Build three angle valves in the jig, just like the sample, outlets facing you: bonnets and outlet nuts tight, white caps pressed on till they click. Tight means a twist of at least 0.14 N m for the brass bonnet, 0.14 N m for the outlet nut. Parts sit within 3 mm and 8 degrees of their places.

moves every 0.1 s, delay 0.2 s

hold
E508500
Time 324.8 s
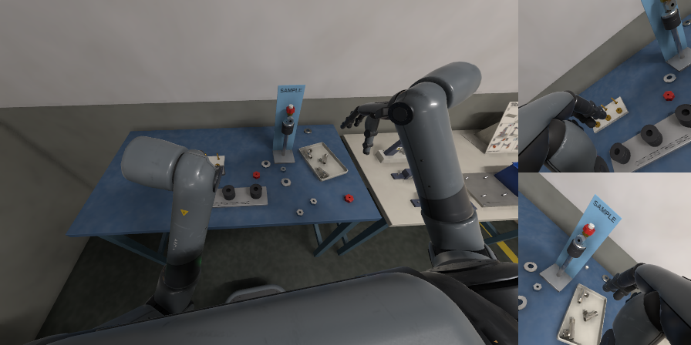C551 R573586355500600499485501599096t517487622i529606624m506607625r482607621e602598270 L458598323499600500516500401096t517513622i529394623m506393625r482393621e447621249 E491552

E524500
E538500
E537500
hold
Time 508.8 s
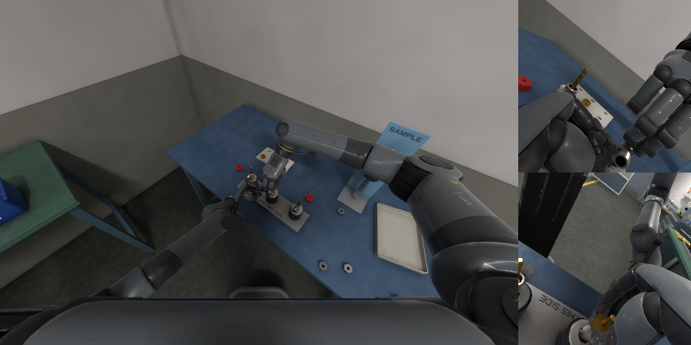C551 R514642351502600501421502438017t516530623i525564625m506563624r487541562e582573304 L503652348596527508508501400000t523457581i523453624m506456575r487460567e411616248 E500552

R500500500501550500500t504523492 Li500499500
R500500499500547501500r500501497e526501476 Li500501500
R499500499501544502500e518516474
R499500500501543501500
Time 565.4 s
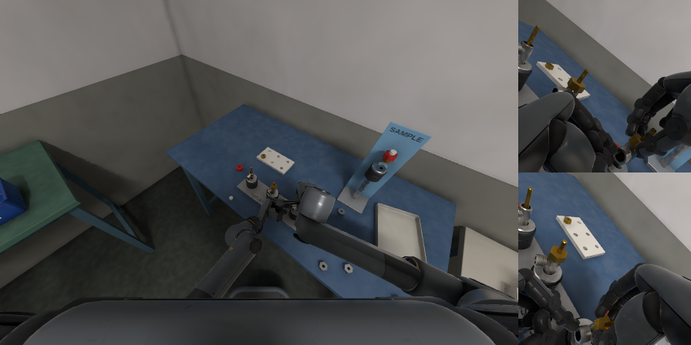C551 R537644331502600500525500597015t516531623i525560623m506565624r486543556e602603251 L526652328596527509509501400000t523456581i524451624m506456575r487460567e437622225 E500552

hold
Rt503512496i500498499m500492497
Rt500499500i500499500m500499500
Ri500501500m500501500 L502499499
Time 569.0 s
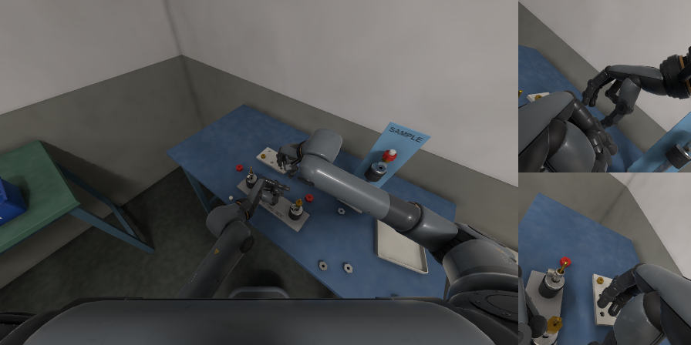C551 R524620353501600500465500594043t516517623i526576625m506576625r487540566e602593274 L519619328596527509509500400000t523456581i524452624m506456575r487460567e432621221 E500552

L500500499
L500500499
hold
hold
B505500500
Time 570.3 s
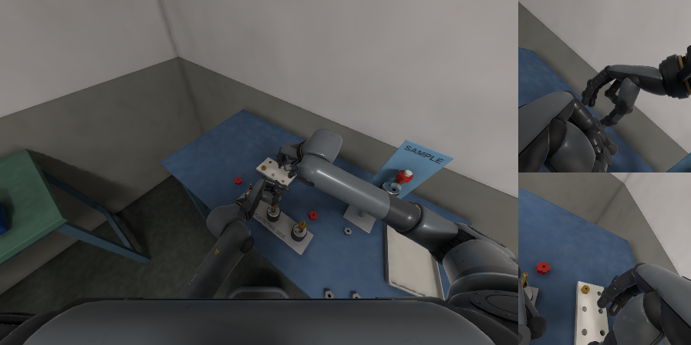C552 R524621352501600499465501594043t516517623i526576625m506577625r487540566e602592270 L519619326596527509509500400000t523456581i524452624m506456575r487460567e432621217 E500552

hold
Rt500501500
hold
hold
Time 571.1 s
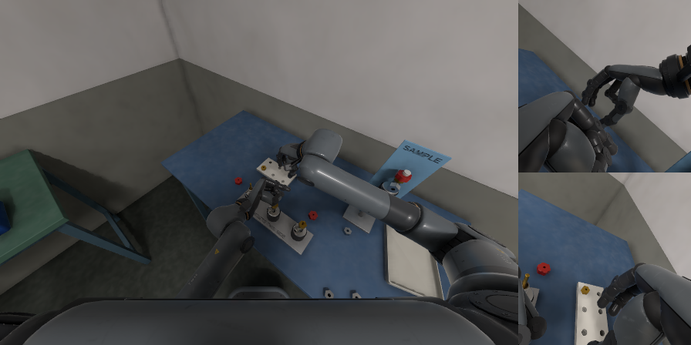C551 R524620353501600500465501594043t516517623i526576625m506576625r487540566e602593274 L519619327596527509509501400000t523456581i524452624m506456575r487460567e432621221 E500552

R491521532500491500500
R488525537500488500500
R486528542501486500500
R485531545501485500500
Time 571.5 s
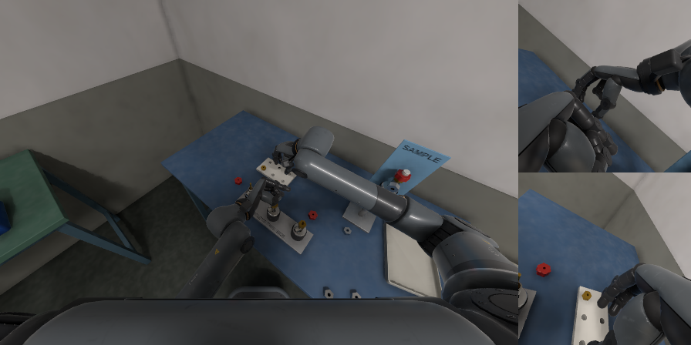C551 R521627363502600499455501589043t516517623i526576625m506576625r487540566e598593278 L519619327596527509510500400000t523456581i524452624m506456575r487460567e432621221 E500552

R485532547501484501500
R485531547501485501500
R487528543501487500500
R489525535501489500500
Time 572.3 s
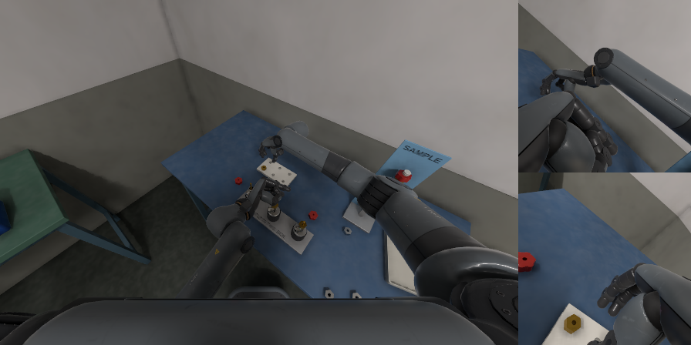C551 R512651395501600500426501567042t516518623i526576625m506577625r487541566e571587301 L519619327596527509510500400000t523456581i524452624m506456575r487460567e433621221 E500552

hold
hold
R496505498
R493510497
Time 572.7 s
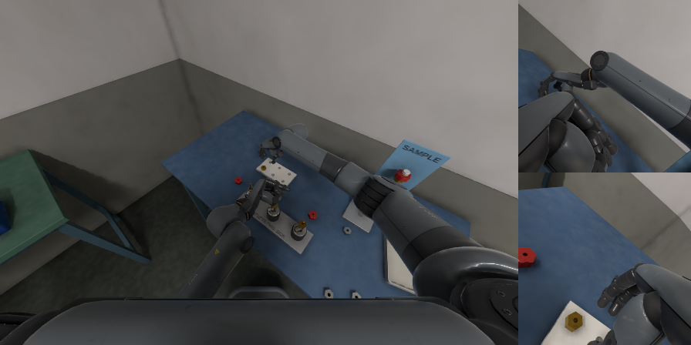C551 R512653396501600501425500566042t516518623i526576625m506577625r487541566e568588302 L519619327596527509509501400000t523456581i524452624m506456575r487460567e432621221 E500552

R491514496
R490517496
R492519496499500500500
R494518497
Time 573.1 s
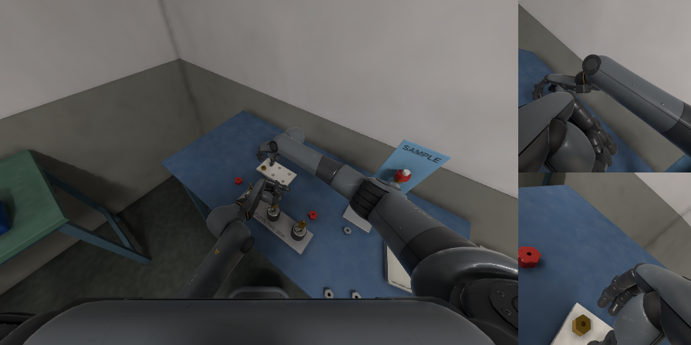C551 R509657395501600501425500566042t516518623i526576625m506577625r487541566e566589302 L519619327596527509509501400000t523456581i524452624m506456575r487460567e432621221 E500552

R496515498
R498511499
R500506500
hold
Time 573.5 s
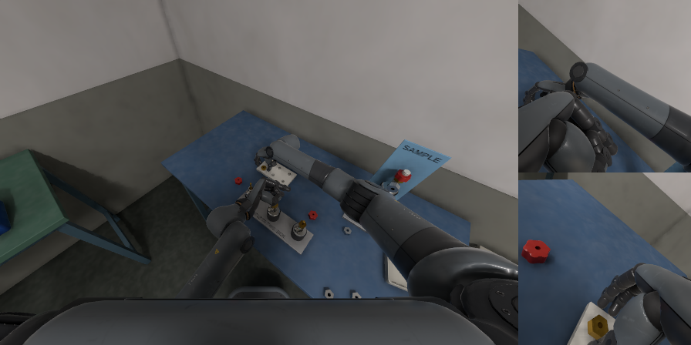C551 R507665394501600500425501566042t516518623i526576625m506577625r487541566e561591301 L519619327596527509509500400000t523456581i524452624m506456575r487460567e433621221 E500552

hold
Rt500502500i500496500m500497500
R500501500t500508500i499491500m500492500
Rt500511500i500496500m500488500
R501502499t500511500i500500499m500488500
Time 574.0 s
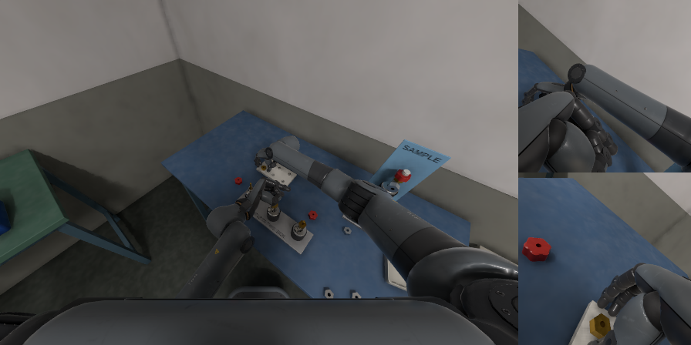C551 R506666394501600500425501566041t516518623i526576625m506575625r487541566e560591301 L519619327596527509509500400000t523456581i524452624m506456575r487460567e433621221 E500552

Rt500510500m500489500
Rt500508500m500495500
Rt501506498i499494499m500496498r500500499
Rt502515494i499489498m500492495r500500497
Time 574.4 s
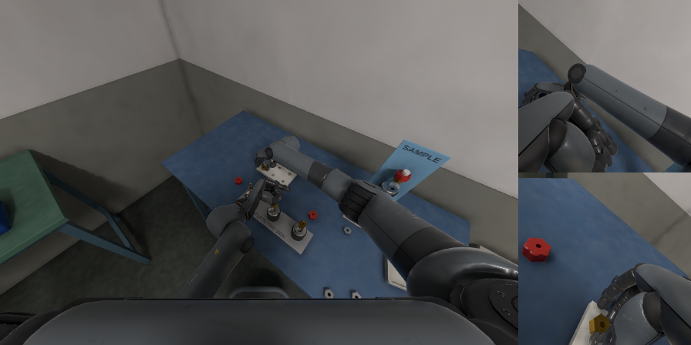C551 R506666394501600500425501566025t516528624i526575624m506564626r487541566e560591302 L519619327596527509509501400000t523456581i524452624m506456575r487460567e432621221 E500552

Rt503523491i499485497m500488493
Rt502520492i499490498r500500497
Rt502519493i499491498m500488495r500500497
Ri499490498
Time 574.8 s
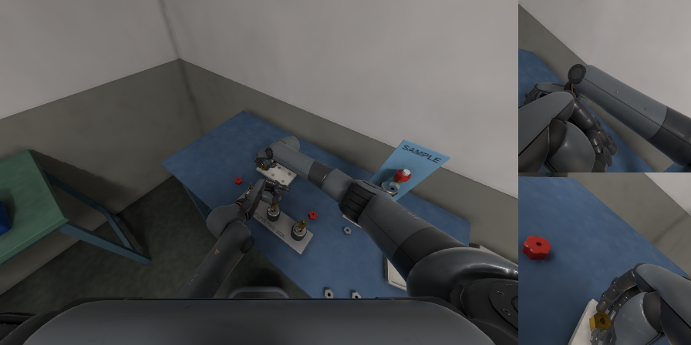C551 R507666394501600500425501566016t517532622i525567623m506562624r487541564e560591301 L519619327596527509509501400000t523456581i524452624m506456575r487460567e432621221 E500552

R498500500r500500497 L497500501499500500500
R498501500500499500500r500500497 L490499506496499499500
R498499500 L480497512491498499500
R498492499t501520493r500501497 L469496518486497499500
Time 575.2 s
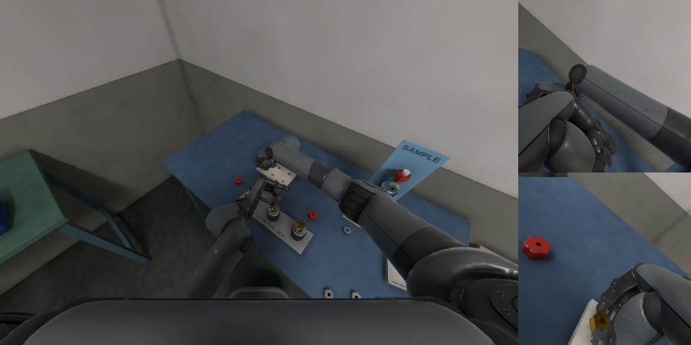C551 R507666394501600500425501566016t517532622i525567624m506561624r487541560e560591301 L518619328596527509510499400000t523456581i524452624m506456575r487460567e432621221 E500552

R498483497 L461495522483496499500
R497475487t501516495i499492498m500490496 L456494525480495499500
R497471473t501511497i500495499m500492497r500501499 L452494527478495499500
R494470459500501500500t502513496i500494498 L450493529477495498500
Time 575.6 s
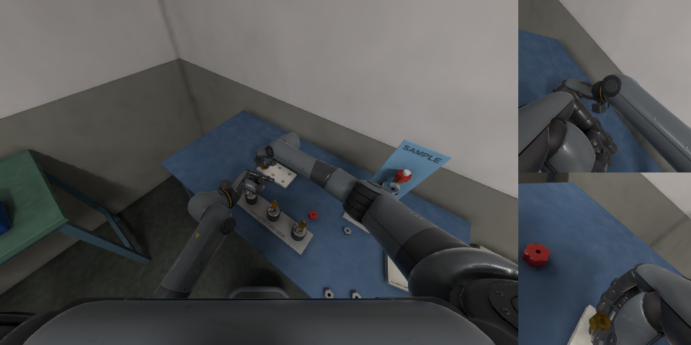C551 R506661392501600500425501566015t516532622i525567624m506562624r487542557e562591301 L504617336596527508515477404000t523456581i524452624m506456575r487460567e428621226 E500552

R490468451500502501500t502516495i499493498m500490496e537508478 L450495529478495499500
R485462453500506501500t502518494i499491498r500501500e528506482 L449499529480496500500
R482456459500509501500t502519493i499491497m500489495 L449505528483498500500
R482455460t502521493i499489497m500487495 L452517524492502500500
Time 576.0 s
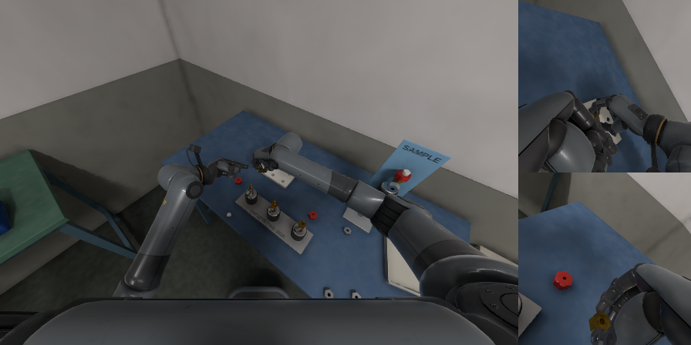C551 R502648375501600501427500568016t516532622i525567624m506561624r486542556e578595293 L482615349596527507521446418000t523456581i524452624m506456575r487460567e421621240 E500552

R484458457499500501500 L460531518504506500500
R487466459499497500500 L480542505517511500500
R490477465499497500500 L498548493527514500500
R494497479499498500500 L507549487532514499500
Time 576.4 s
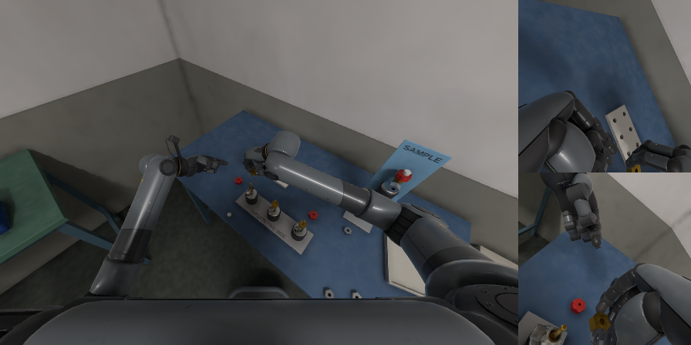C551 R495629357499600502431498572015t516532622i525566624m506561625r486543556e585596288 L464624358596527499516442420000t523456581i524452624m506456575r487460567e414617249 E500552

R498513493 L511546485532514498500
R500513500t502518494i499491498m500489495 L515537483527512498500
Rt502514496i500493498m500491496 L518525482522510498500
L520515485514506498500
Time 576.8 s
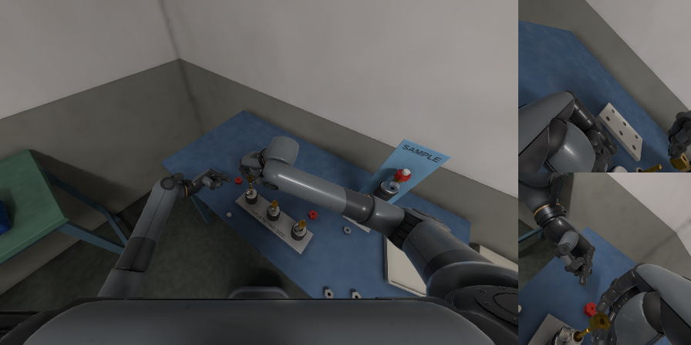C551 R492629349500600501429499571015t516532623i525566624m506561625r486543556e586597286 L466644353596527490494483402000t523456581i524452624m506456575r487460567e416619244 E500552

L518508492506503499500
L511503497
L504501500
hold
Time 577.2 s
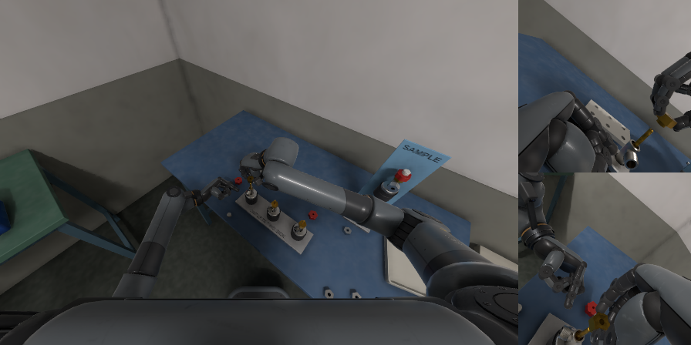C551 R492630350500600501429499570016t516531623i525566624m506561624r486543556e585598286 L474650347595527487486500401000t523456581i524452624m506456575r487460567e422621242 E500552

hold
hold
hold
hold
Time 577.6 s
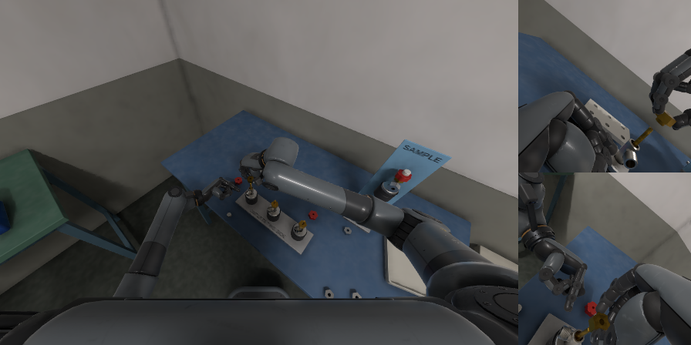C551 R492630349500600501429499570016t516531623i525566624m506561624r486543556e586598285 L474651347595527487486500401000t523456581i524452624m506456575r487460567e422621242 E500552

L499499500
hold
hold
hold
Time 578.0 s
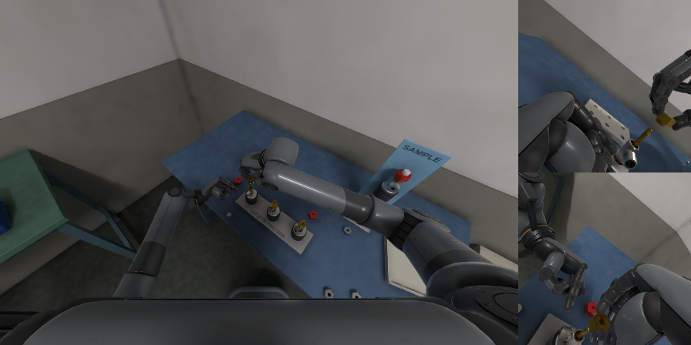C551 R492630349500600501429499570016t516531623i525566624m506561624r486543556e586597286 L474650347595527487486500401000t523456581i524452624m506456575r487460567e422621242 E500552

R500503501500501501500
R499507502500502503500
R499508501
R500506500
R500506500 L500500500
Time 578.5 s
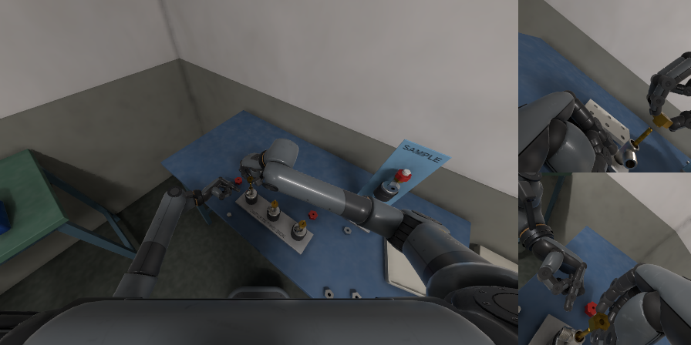C551 R492631350498600501430498571016t516531623i525566624m506561624r486543556e585598285 L474650347595527487486500401000t523456581i524452624m506456575r487460567e422621242 E500552

R500507500
R500505500
Rt502517495i499492498
Rt502519494i499490498m500490496
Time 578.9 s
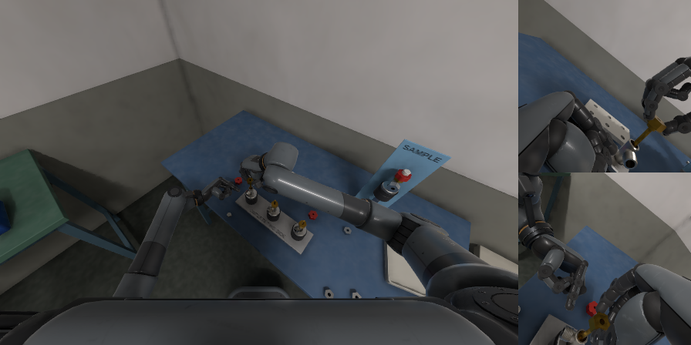C551 R492633350497600501430497572016t516531623i525566624m506561624r486543556e585599284 L474650347595527487486500401000t523456581i524452624m506456575r487460567e422621242 E500552

Rt502522492i499489497m500488495
R501504500
R501501500
R501497500
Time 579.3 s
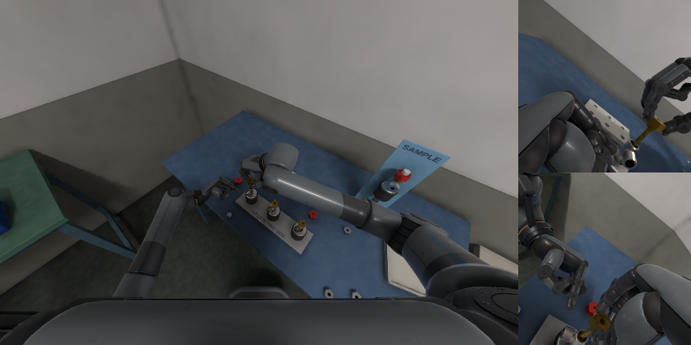C551 R492634350497600501430497571015t516532623i525566624m506561624r486543556e585599284 L474650347595527487486500401000t523456581i524452624m506456575r487460567e422621243 E500552

R501497500
R501498500500500501500t503514496i500492498m500491497
R500500499i500493498
R500501499
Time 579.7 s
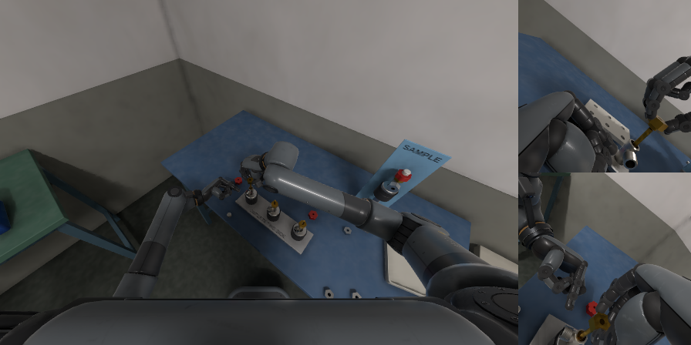C551 R492633350497600501430497572015t516532623i525566624m506561625r486543556e586599284 L474650347595527487486500401000t523456581i524452624m506456575r487460567e422621242 E500552

R500504500
R500506500
R500504500
hold
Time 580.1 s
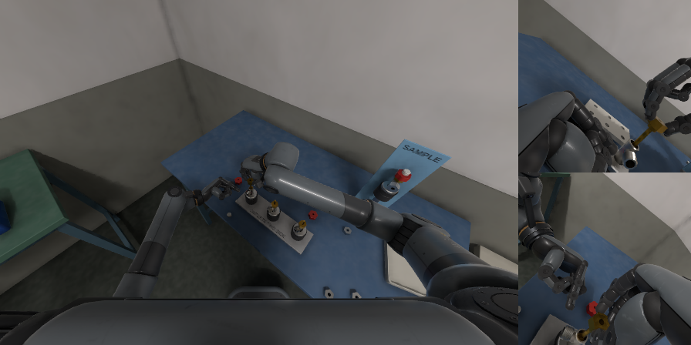C551 R492634350496600501430497572016t517531623i525566624m506560625r486543556e586599283 L474650347595527487486500401000t523456581i524452624m506456575r487460567e422621242 E500552

hold
R500504500 L505501500
R500508500 L509503500501500500500
R500510500 L510503500
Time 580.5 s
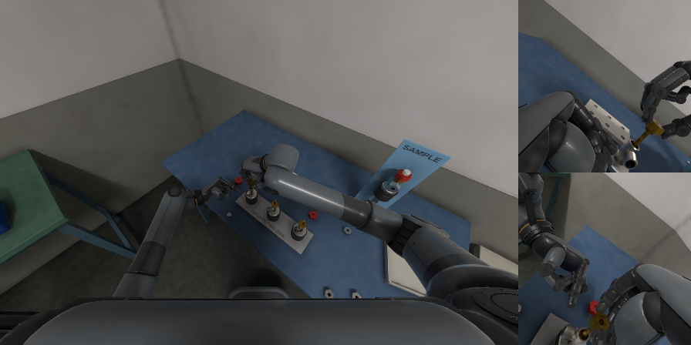C551 R492635350496600501430497572016t517531623i525566624m506560625r486543556e586600283 L474650347595527487486500401000t523456581i524452624m506456575r487460567e422621242 E500552

R500510500 L510503500
R500510500 L508502499
R500510500t500515496m500493497 L506502499
R499508499 L504502500
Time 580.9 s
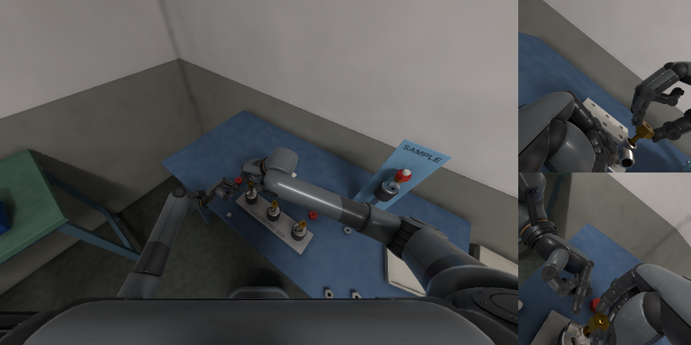C551 R492639350496600501430497571016t517531623i525566624m506560625r486543556e585601282 L478652347595527487486501401000t523456581i524452624m506456575r487460567e424621243 E500552

R499506499 L503501500
hold
hold
Rt503517494i500492497m500491495
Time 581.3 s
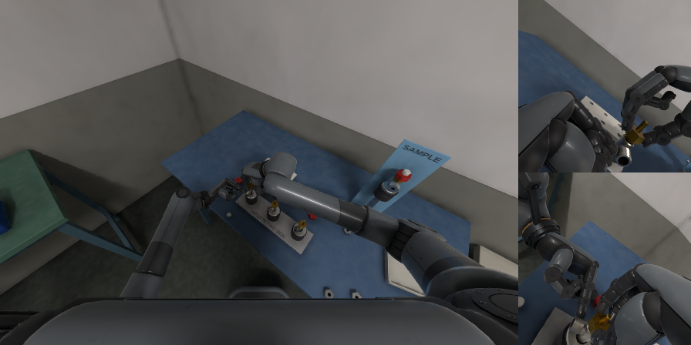C551 R492643350496600501430497571016t516531623i525565624m506560625r486543556e585602281 L480652347595527487486501401000t523456581i524452624m506456575r487460567e425622243 E500552

Rt502515495i500493498m500492496
R500501500500503500500
R500501500500518500500t502514496
R500500499500534501500t502515495i500492497
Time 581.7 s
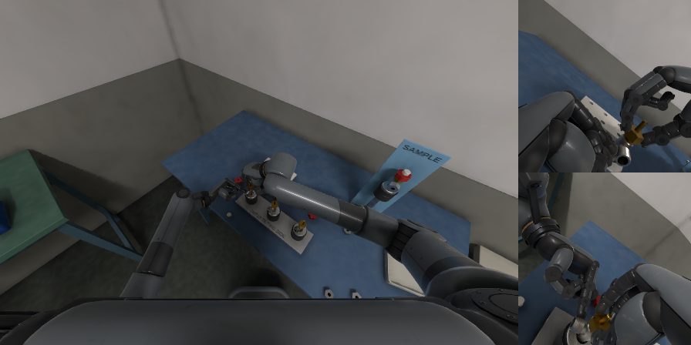C551 R492643350497600501431497572016t516531623i525566624m506561625r486543556e585602281 L480652347595527487486501401000t523456581i524452624m506456575r487460567e425622243 E500552

R499500499500541501500t503518494i499491497m500490496e471523483
R498500499500542500500t503521493i499490497m500489495
R498499499500543500500t503522492i499489497 Li500501500
R498499499501540500500 Li500502499
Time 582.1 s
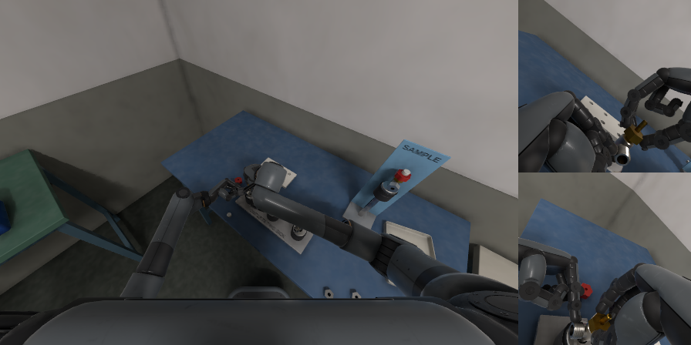C551 R492643350497600503473496596015t516531623i525565623m506560624r486543556e577610275 L480652347595527487486501401000t523456581i524452624m506456575r487460567e425622243 E500552

R499499500501525500500t504522492
hold
R500499500 Li500500501
Rt504518494i499491497m500490496
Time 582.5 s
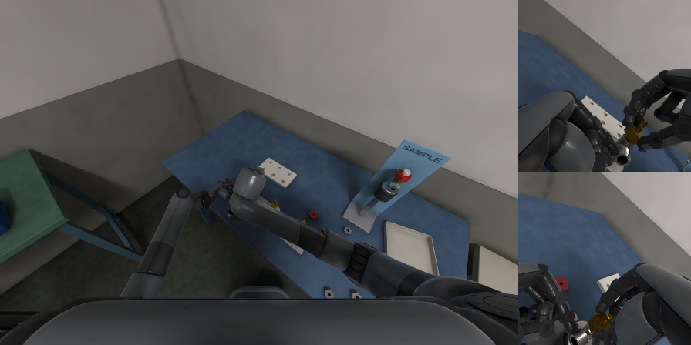C551 R492643349498600505518495598015t515532623i525565624m506561625r486543556e562615272 L480652347595527487486501401000t523456581i523453623m506456575r487460567e425622243 E500552

Rt503514496i500493498m500492497 Li500501500
Rt503512496i500494498m500493497
Rt501506499i500497500m500497499
Rt499500500i500499500m500501500
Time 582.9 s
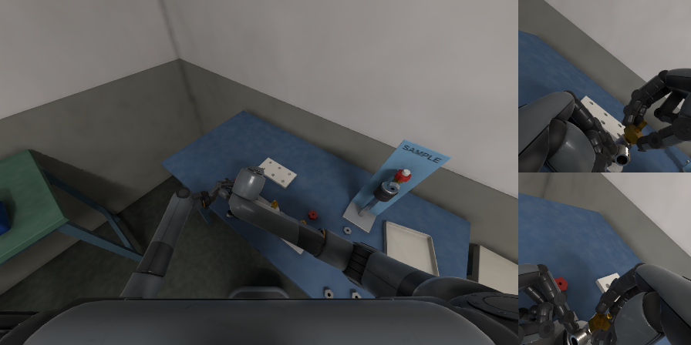C551 R491643349498600505518495598015t516531623i525565624m506561625r486543556e561616272 L480652347595527487486501401000t523456581i524452624m506456575r487460567e425622243 E500552

Rt500499500i500501500 Li500502499
R500499500i500502500m500502500
R500499500499485498500t500499500i500503500m500502500e516494506
R500498501499464497500t500497500i500504500m500504500 Li500503499
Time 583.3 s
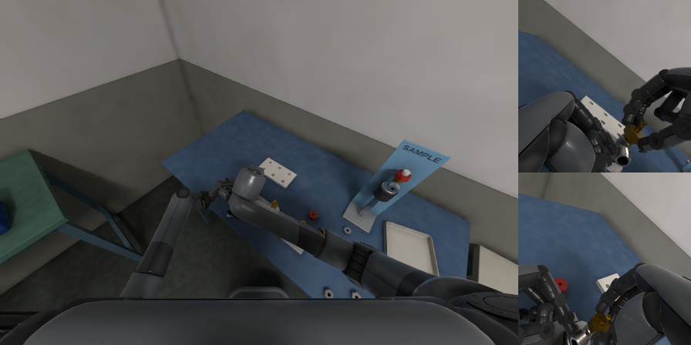C551 R491643349498600505518495598019t515529623i525566624m506562625r486543556e561615272 L480652347595527487486501401000t523456581i523454623m506456575r487460567e425622243 E500552

R501498501499451497500t501490500i501509500m500511500r500498504 Li500499500
R502498500498448498500t501491500r500497506 Li500501500
R501499500498448498500t501494500i500504500r500498507 Li500499500
R500499501499448499500i500499500r500499506
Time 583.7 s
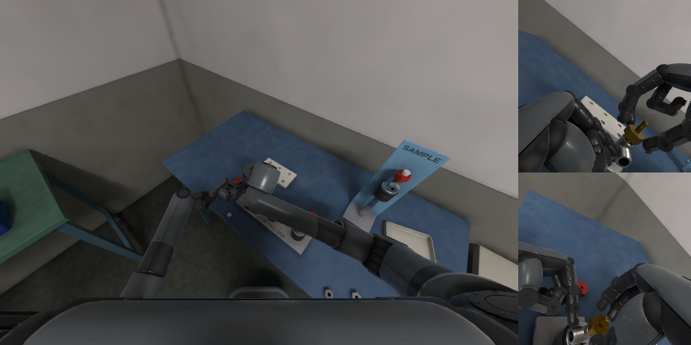C551 R491642349501600502464498593032t516523623i526573624m506569625r487542558e573611276 L480653347595527487486501401000t523456581i523455623m506456575r487460567e425622243 E500552

R500499501499448500500r500500504 Li500499500
R501499501499448500500
R502499502499449500500r500500501
R501499502499449501500r500500501e482477529
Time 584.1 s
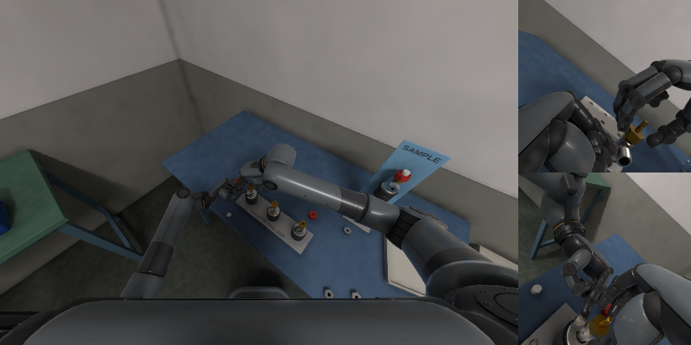C551 R492642350503600501409502541038t516520623i526574624m506574625r487540566e585597287 L480653347595527487486501401000t523456581i523453624m506456575r487460567e425622243 E500552

R499499501499448501500
R499499500499448500500
R499500500499448500500
R499501499499448500500
